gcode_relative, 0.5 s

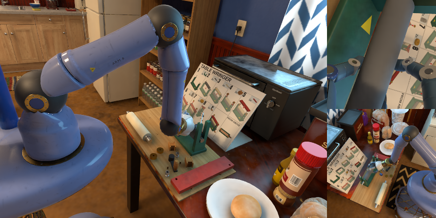R 598 66 85, 74 47 -48, 60 -12 79, 45, tips 0 -37 148, 23 15 146, -23 13 145. Base. Camera 101 -522 606, 44 74 -51, 88 -46 9

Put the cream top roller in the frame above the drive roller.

G91 G1 X-8.7 Y2.2 Z8.7 A0.0 B0.0 C0.0 S83.4
M100 (thumb) 0.0 -13.1 -0.6
M100 (index) 18.8 10.0 1.1
M100 (middle) -18.6 10.9 1.2
